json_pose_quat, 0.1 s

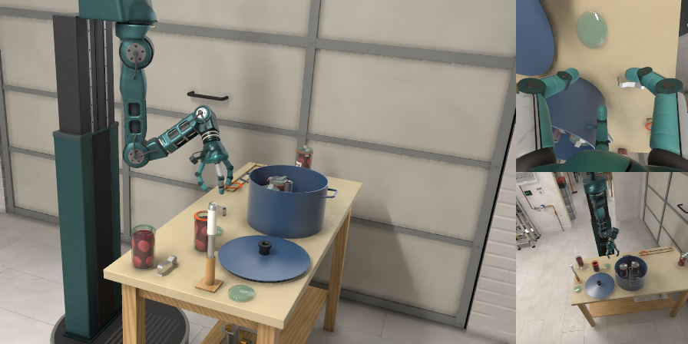R 362 44 142, 17 1 -99, -57 82 -9, 76, tips 0 -46 152, 40 23 153, -40 23 152. Base. Camera 958 -1524 793, -26 91 -33, 95 30 7
{"arm": {"position": [0.362, 0.044, 0.142], "rotation": [0.084, -0.303, 0.949, -0.019], "gripper": 0.076, "thumb": [0.000, -0.046, 0.152], "index": [0.040, 0.023, 0.153], "middle": [-0.040, 0.023, 0.152]}, "base": [0.000, 0.000, 0.000]}

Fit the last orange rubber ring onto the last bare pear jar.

{"arm": {"position": [0.351, 0.107, 0.131], "rotation": [0.084, -0.347, 0.934, 0.000], "thumb": [0.000, -0.047, 0.152], "index": [0.041, 0.024, 0.153]}, "base": [0.000, 0.000, -0.001]}
